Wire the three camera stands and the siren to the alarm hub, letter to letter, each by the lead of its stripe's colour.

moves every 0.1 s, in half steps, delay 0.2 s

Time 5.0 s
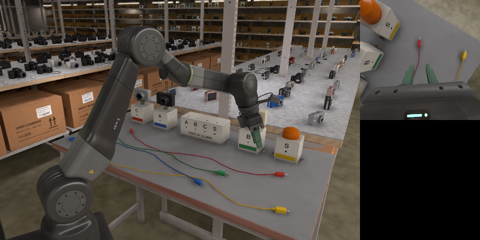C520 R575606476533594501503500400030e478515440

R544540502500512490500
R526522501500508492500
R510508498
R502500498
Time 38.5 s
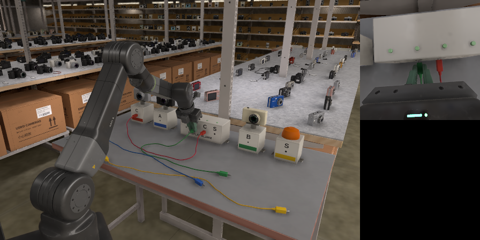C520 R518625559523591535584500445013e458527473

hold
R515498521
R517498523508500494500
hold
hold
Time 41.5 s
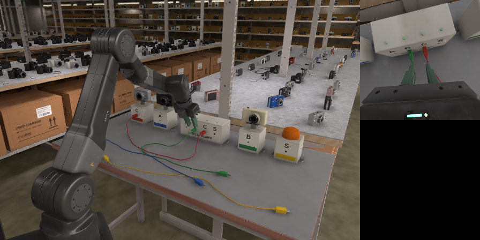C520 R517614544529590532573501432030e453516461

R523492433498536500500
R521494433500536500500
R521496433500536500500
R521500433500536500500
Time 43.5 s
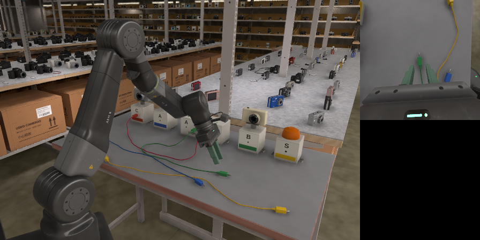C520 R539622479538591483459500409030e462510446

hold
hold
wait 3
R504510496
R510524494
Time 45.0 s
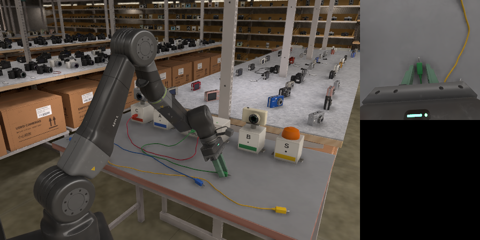C520 R544635478538591482458500409030e470516451

hold
hold
hold
hold
hold
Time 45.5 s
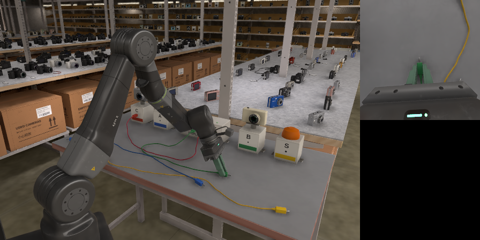C520 R543635478538591482458500409013e470516451

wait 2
R500486500
R502470502500496500500
R504446506502490500500
R508430510500486500500
R513436517500476500500
R517456523500468500500
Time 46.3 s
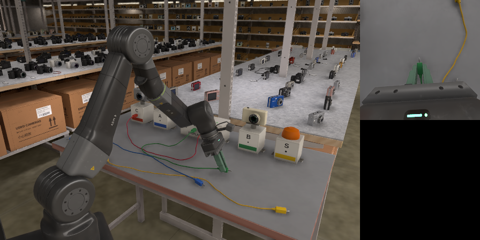C520 R544629478539591484462500408013e467513448

R519476523500464498500
R519490523500464498500
R519496525500464500500
R517498525502464500500
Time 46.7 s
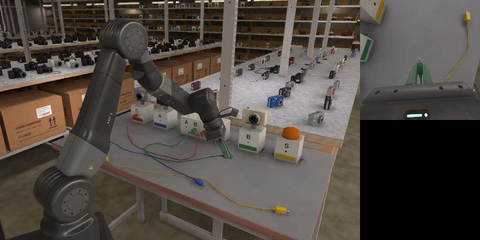C520 R548619483542591493483500401013e464510444

R515496523502464500500
R515496523500464500500
R517498525500464500500
R517498525500464500500
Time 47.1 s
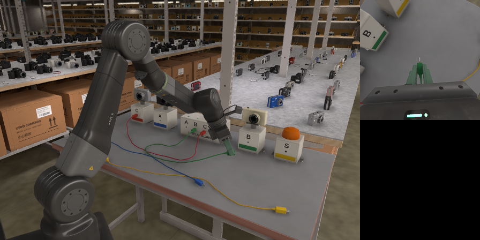C520 R552618489542591505511500401013e466511444

R515496523500464500500
R515496523502464500500
R515496523502464500500
R513498525500464500500
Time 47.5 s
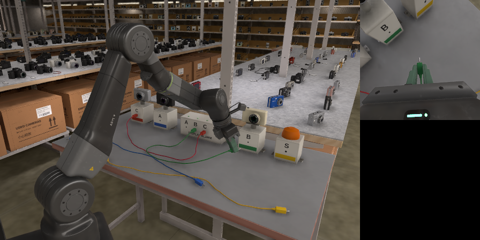C520 R556618495539591516538500407013e469512444

R513498525500464498500
R515496523500464498500
R515496521500464500500
R515500525500464500500
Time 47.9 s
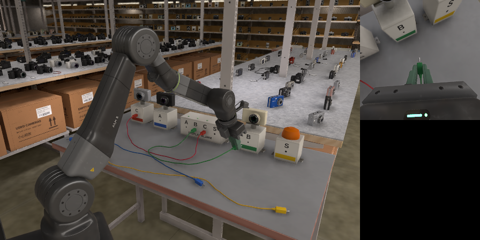C520 R559618500533591526561500421013e472514445

R521510533500468500500
R526520541500474500500
R530532547502486500500
R528532545
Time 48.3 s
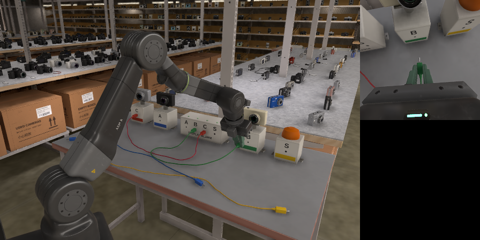C520 R563618506525591534580500440013e478519447

R522520535
R515508525
R508502510500500500500
R502498502
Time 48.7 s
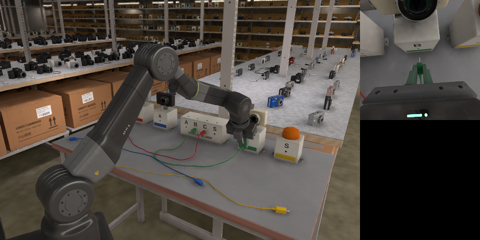C520 R570625516523590536584501445013e485527454

hold
hold
R498498498
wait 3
R502498504
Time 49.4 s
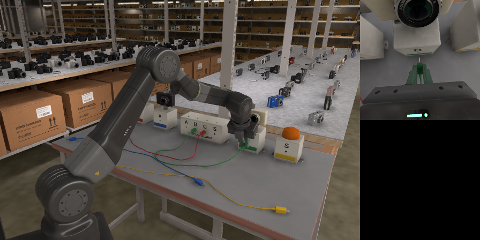C520 R571625518523590536584501445013e486529455

R506498510
R507498512498500498500
R507498512
R509496514
R511498515
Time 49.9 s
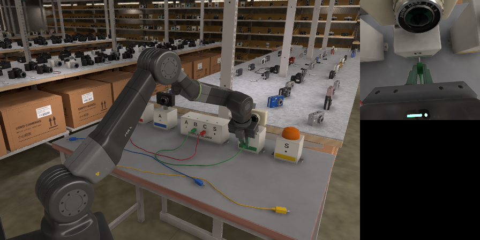C520 R572625520523591535584500445013e486530457

R511498517502500500500
R513498519504500498500
R513498519506500496500
R513498519
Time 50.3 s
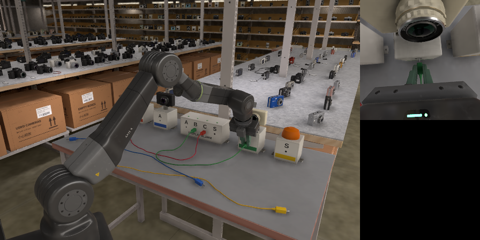C520 R573625522522591535584500445013e488533458

hold
hold
hold
R513498519
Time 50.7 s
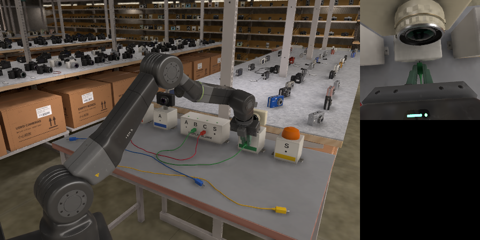C520 R574625523522591535584501446013e489534459

R515498521506500492500
hold
R515498521506502494500
hold
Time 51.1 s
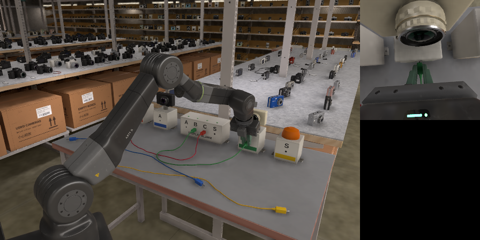C520 R574625523522591535584500446013e489534459

hold
R507498512
R504498504504500496500
R500498500502500498500
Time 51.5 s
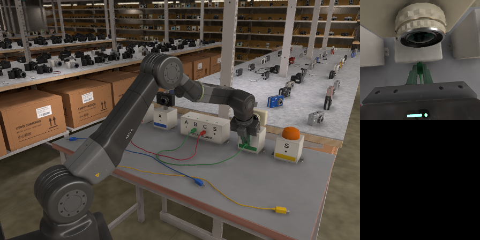C520 R574625523522591535584500445013e489534459

R498498496500500498500
R496498496
R496498496500500500500
hold
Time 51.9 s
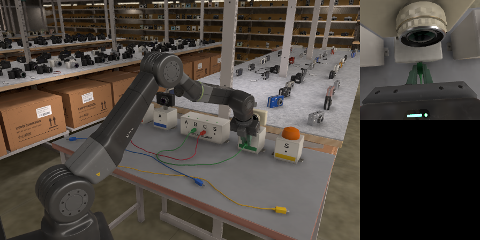C520 R574625523523590536584500446013e488533459

hold
R496498496500500500517
hold
hold
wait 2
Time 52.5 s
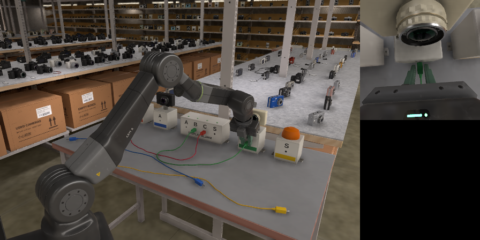C520 R574625523524590536584500445030e488533458

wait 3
R494486492
R487474483
R471456475500496500500
R451446472500490500500
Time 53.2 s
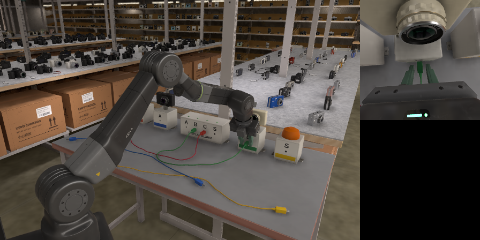C520 R573624522523590536584500445030e487532458

R423456487500480500500
R401478510500468502500
R393492521498462502500
R391496523498462500500
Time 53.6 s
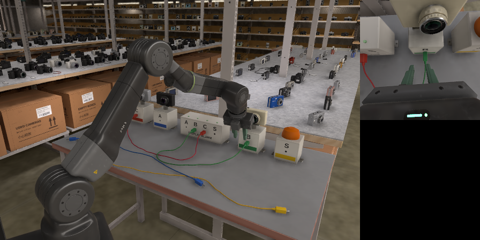C520 R563615518521590538588500452030e479522452

R391494523500462500500
R391494523500462502500
R393496523500462502500
R393496523500462500500
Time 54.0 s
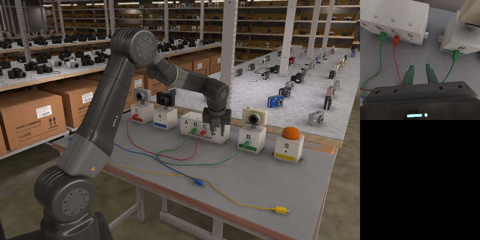C520 R539613524509591541598499480030e468515450

R391494521500462500500
R391494521500462502500
R393496521500462502500
R393496521500462500500
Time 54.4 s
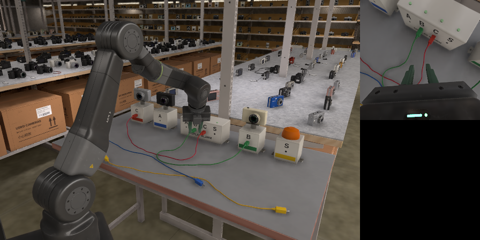C520 R515613529497591542600499509030e459511449

R391494519502462500500
R393494519502462502500
R393496519500462502500
R393500521500462500500
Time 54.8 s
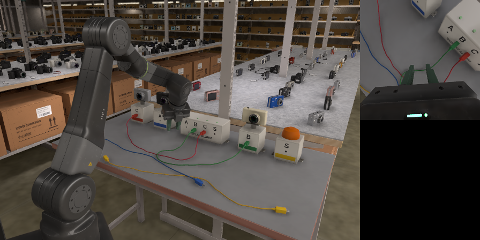C520 R491612534485591539593499537030e451508449

R393500519500462500500
R393502517500462502500
R393504517500462502500
R395506519500462500500
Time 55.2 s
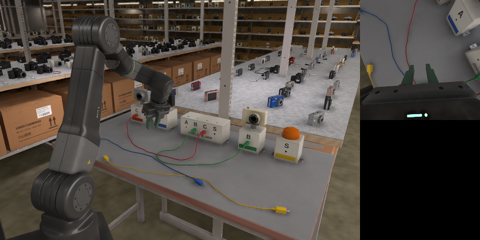C520 R467612539474591533578500562030e444508452

R395508519500462500500
R395508517500462502500
R395510517500462502500
R395512517500462500500
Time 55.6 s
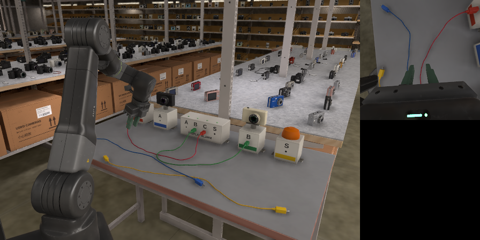C520 R444614544466591524557500582030e436509457

R395512517502462500500
R397512517502462502500
R397512517500464502500
R397512517500464500500
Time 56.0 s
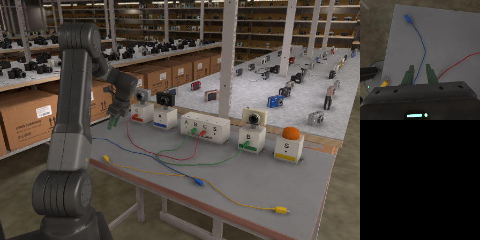C520 R420617548460591513530500595030e428513463

R397512517500462500500
R399512517500462502500
R405512518500466502500
R415510514502470500500
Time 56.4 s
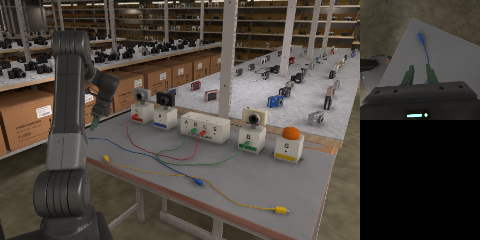C520 R397620553458591500502500600030e418519471

R440506509502476500500
R464502504500486502500
R484500501500494502500
hold
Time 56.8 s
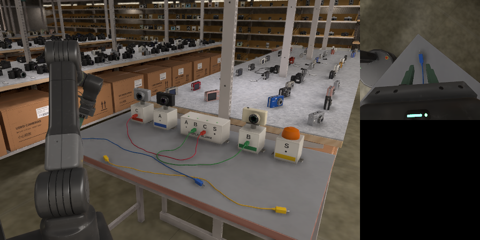C520 R379622556459591491478500598030e409527478

hold
hold
hold
hold
R502500500
